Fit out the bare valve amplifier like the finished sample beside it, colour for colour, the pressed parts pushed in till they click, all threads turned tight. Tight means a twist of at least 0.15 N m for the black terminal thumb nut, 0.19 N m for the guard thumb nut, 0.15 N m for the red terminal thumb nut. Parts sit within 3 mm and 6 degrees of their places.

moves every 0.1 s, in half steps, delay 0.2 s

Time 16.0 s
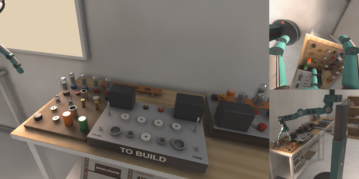C531 R378560383500600500544500590148t500416653i573542653m427542653e404482339

hold
R504500501498506500500t500506500i495497500m505497500
R508502501496514499500t500512500i490494500m510494500
R516504503494524499500i490494500m510494500
R520504503492532497500t500509500i491495500m509495500
R518502503494526497500t500506500i491495500m509495500
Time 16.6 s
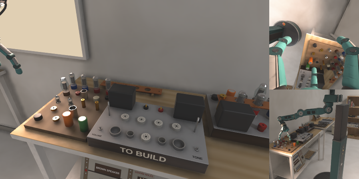C531 R379561383501600498550502587135t500424653i566538653m434538653e404484339

R508502501498512500500t500505500i491495500m509495500
Rt500505500i491495500m509495500
Rt500507500i491495500m509495500
Rt500508500i490495500m510495500
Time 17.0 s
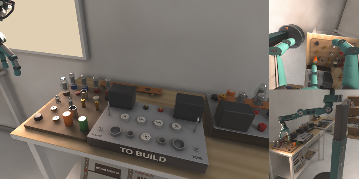C531 R382561384501600494562504578113t500433653i555532653m445532653e407483340

Rt500508500i490494500m510494500
Rt500508500i490494500m510494500
Rt500508500i490494500m510494500
Rt500508500i490494500m510494500
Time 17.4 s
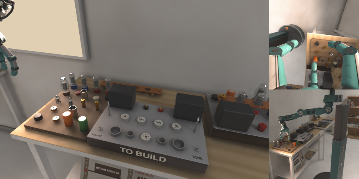C531 R382561384501600494562504578090t500442653i544526653m456526653e407483340

Rt500508500i489494500m511494500
Rt500511500i489494500m511494500
Rt500512500i489494500m511494500
Rt500512500i494496500m506496500
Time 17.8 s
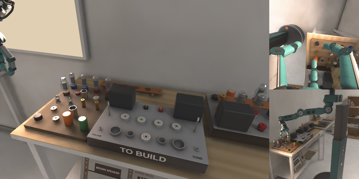C531 R382561384501600495562504578066t500451653i533519653m467519653e407483340

Rt500513499i495497499m505497499
Rt500513499i496498499m504498499
Rt500505498i492495497m508495497
Rt500515494i477487489m523487489
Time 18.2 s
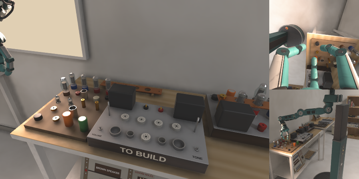C531 R382561384501600495562504578043t500467653i524514653m476514653e407483340

Rt500502501i500500501m500500501
R504500503500502500500
R509502506500504498500t500496502i508505504m492505504
R517504511501508496500t500500501i506503502m494503502
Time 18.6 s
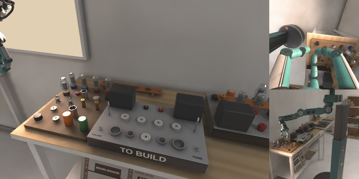C531 R382561384501600495562504578018t500477650i513507649m487507649e407483340

R524504516503512496500
R533506521503518494500
R543506525505522493500
R552510527506526491500e528532502
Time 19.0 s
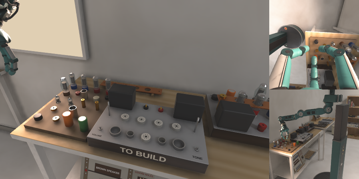C531 R386562386503600496568501573032t500475652i521512652m479512652e409486340

R560508530506530491500e533548497
R569510527506534489500e535554495
R575508526506538489500e540546492
R582508521506542489500e542550488
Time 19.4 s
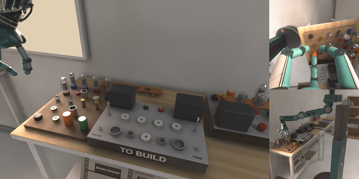C531 R398564392509600497581494558033t500475653i521512653m479512653e415493340

R587506514506546491500
R590504506506548491500
R591504498506550491500
R593504490506552491500
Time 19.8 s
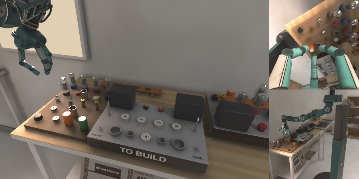C531 R416565396516599497595485528033t500475653i521512653m479512653e424504337

R592500482505554493500
R589498474507556495500
R585498465507556497500
R580496456506556499500
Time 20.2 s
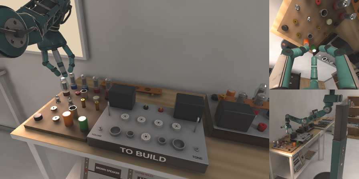C531 R436565393520598494597480489033t500475653i521512653m479512653e434516331

R573494451506556499500
R565492446506556501500
R555492444508554503500
R548490443508550503500
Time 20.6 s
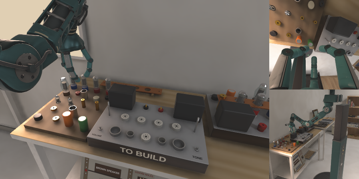C531 R453565383517598491584481449033t500475653i521512653m479512653e442528321

R540490441507548505500
R533490443507544505500
R527490446507540505500
R522490449507538505500
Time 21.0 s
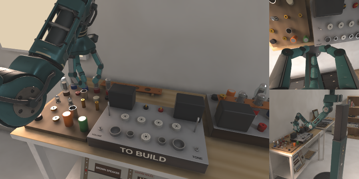C531 R462563370510599492559488420033t500475653i521512653m479512653e447537310

R517490454507534507500
R512490459505528507500
R508492465505524505500
R504494472506520503500
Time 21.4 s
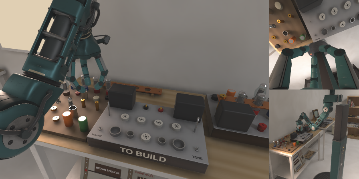C531 R466560360503600496536496407033t500475653i521512653m479512653e448544301

R503496478504516503500
R503496484502510502500
R501498492
R500498498500502500500
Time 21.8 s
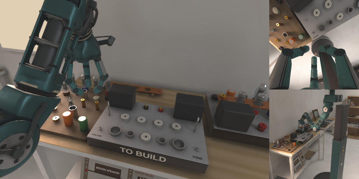C531 R467559354500600500523500403033t500475653i521512653m479512653e448547295

hold
hold
hold
B504500503
B513500510
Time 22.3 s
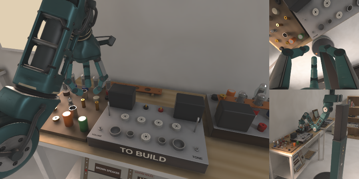C531 R467559353500600500521500402033t500475653i521512653m479512653e448547295

B525500520
B537501531
R502506511 B548502540
B556502545
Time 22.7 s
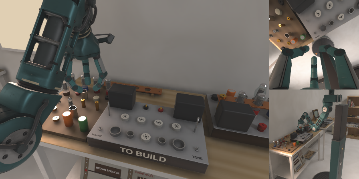C531 R466558358500600501524501403033t500475653i521512653m479512653e449547300

B562503547
B564503550
B564503550
B561503548
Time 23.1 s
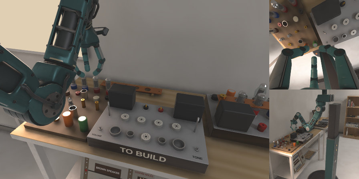C531 R459559386500600500537500407033t500475653i521512653m479512653e449547325

B556503545
B548502538
B539501529
B528501521
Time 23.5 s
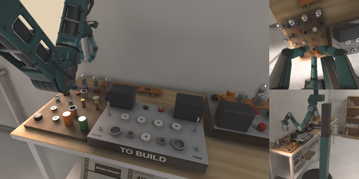C531 R447559415500600500550500413033t500475653i521512653m479512653e446547353

B515501512
B504500508
R501496492 B499500517
B499500536
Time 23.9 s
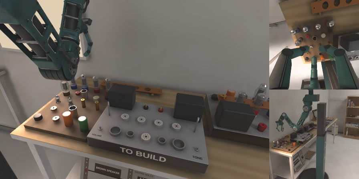C531 R440559429500600500556499417033t500475653i521512653m479512653e443547367

R498500500 B500500552
R495502505 B500500562
B500500563
B500500558
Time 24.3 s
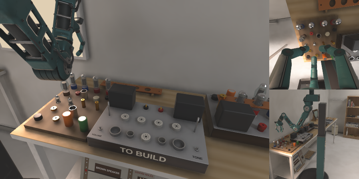C531 R429558427500600500563500422033t500475653i521512653m479512653e438547367

B500500546
B500500530
B500500512
R504502503
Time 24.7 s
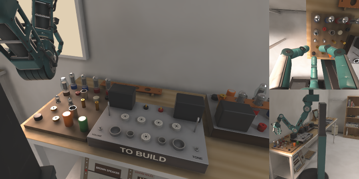C531 R407559424500600500575500434033t500475653i521512653m479512653e427547366

hold
R502500500
hold
hold
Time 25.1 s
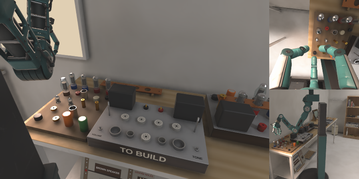C531 R405559424500600500577500436033t500475653i521512653m479512653e426547366

hold
hold
R502510498
R503524492
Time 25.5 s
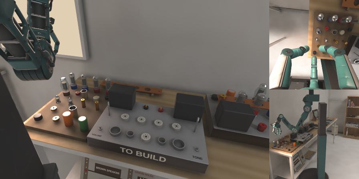C531 R405559424500600500577500436033t500475653i521512653m479512653e426547366

R506546487
R507568481500502500500
R510588475
R512600474500502500500
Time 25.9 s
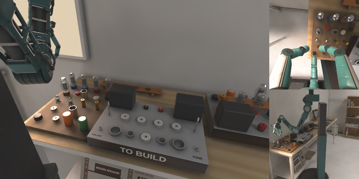C531 R406564422500600500577500436033t500475653i521512653m479512653e427549362

R512596476
R509584481
R506568487
R504554490
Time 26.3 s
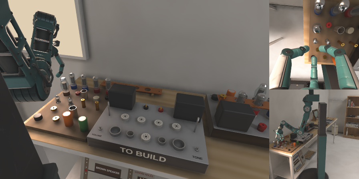C531 R408584417500600499576499435033t500475653i521512653m479512653e429555347

R501536496502502500500
R500522498
R500510500
hold
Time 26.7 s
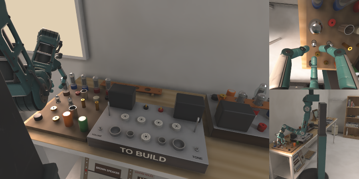C531 R409596415500600500576500434033t500475653i521512653m479512653e430557341

hold
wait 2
R500508500
R498518500
R498534498
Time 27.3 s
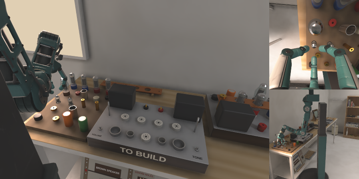C531 R409597415500600500575500434033t500475653i521512653m479512653e430557340

R498546500
R500548500
R500540500t500503500i497499500m503499500
R500530500t500505500i496497500m504497500
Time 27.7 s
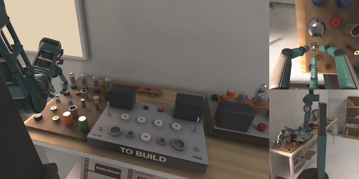C531 R409604415500600500575500434033t500475653i521512653m479512653e430557339

R500518500t500505500
R500508500t500505500i495497500m505497500
Rt500505500i495497500m505497500
Rt500505500i495497500m505497500
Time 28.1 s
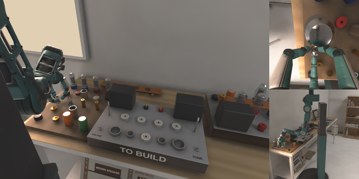C531 R409611415500600500575500434025t500480653i518511653m482511653e431557338

Rt500505500i495497500m505497500
Rt500504498i495497497m505497497
Rt500509495i488493493m512493493
Rt500514491i481489487m519489487
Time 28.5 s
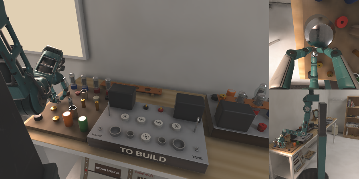C531 R409611415500600500575500434018t500483653i515509654m485509654e431557338

Rt500515492i481489488m519489488
R500498500
R500490500t500514493
R500478498
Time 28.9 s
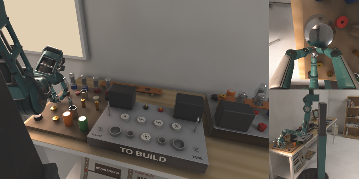C531 R409611415500600500575500434015t500485652i514508652m486508652e431557338

R505460495500502500500
R514446488500504500500
R533442473498512500500
R554446456498520500500
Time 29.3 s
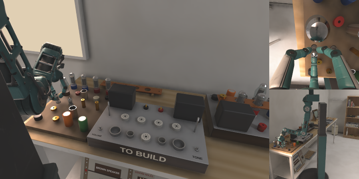C531 R409606414500600501575500434015t500485652i514508652m486508652e431557338

R570456444500526500500
R579466438500528500500
R585474436498528500500
R587480439498528498500
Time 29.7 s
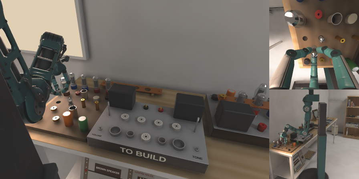C531 R419595406500600501566501425015t500485652i514508652m486508652e432558330

R588484441498528498500
R590484441498528498500
R590484441498526498500
R590486441500524500500
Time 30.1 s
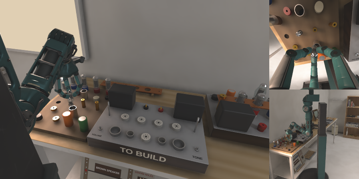C531 R437590392500600500548500413015t500485652i514508652m486508652e431558318

R592486442500524500500
R594486442498524498500
R594488444498522498500
R594488446498520498500
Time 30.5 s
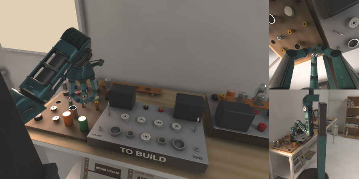C531 R457586379499600501531501405015t500485652i514508652m486508652e426558315

R597490449498520498500
R599494451498520500500
R601496451498522500500
R603496453498522500500
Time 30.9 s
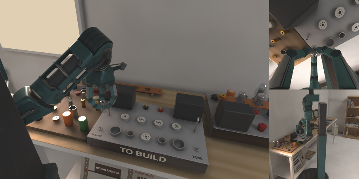C531 R476584367500600501515501401015t500485652i514508652m486508652e429558321

R602498455498522498500
R602502457498524498500
R600506459498524498500
R595508462500522498500
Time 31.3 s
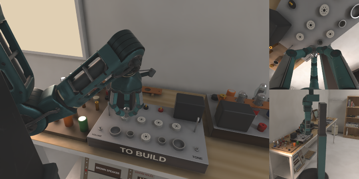C531 R498583357500600500499500400015t500485652i514508652m486508652e442558326

R582514466500520498500
R567520472498518500500
R548528481498512500500
R530532489500508498500
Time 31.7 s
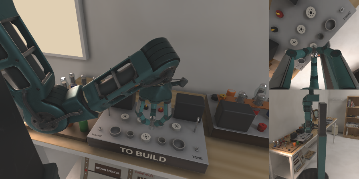C531 R517585348500600500482500402015t500485652i514508652m486508652e455556325

R515526494
R504518499
hold
hold
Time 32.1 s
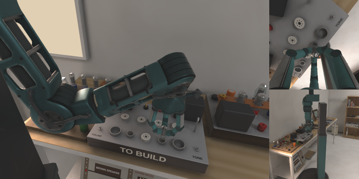C531 R525591345500600500476500403015t500485652i514508652m486508652e458555325

R500500500
hold
hold
R498504500t500515493i480488487m520488487
R496510499t500515492
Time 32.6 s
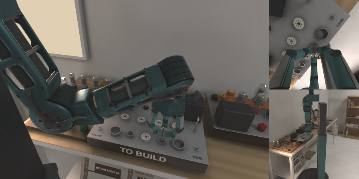C531 R525592345500600500476500403015t500485652i514508652m486508652e458555325

R498514500m521488486
R498516500
R500516500
R500516500
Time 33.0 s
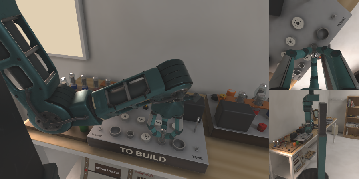C531 R525595345500600500476500403014t500485652i514508652m486508652e457555325

R498518500
R498520500
R498524500
R500526500
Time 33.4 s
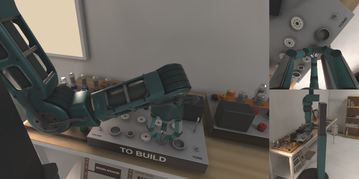C531 R525597345501600500476500403014t500485651i514508652m487508651e456555325

R498522500
hold
hold
R500516500t500508497i489494495m511494495
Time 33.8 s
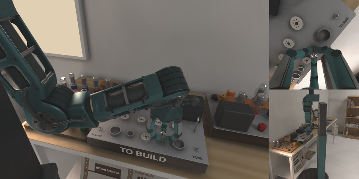C531 R525598345502600501476501403014t500485651i514508651m486508651e456555325

R500510500t500500501i499500500m501500500
R500506500t500499500i501500500m499500500
R498502500t500498500i501501500m499501500
Rt500498499i501501500m499501500
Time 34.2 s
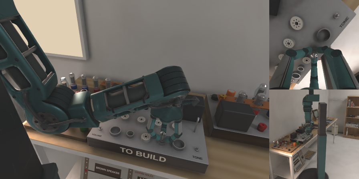C531 R525598345501600500476500403016t500484652i514508652m485508651e456555325

Rt500498500i502501500m498501500
R500498500t500497500i503502500m497502500
R500498500t500498500m498501500
Rt500498500
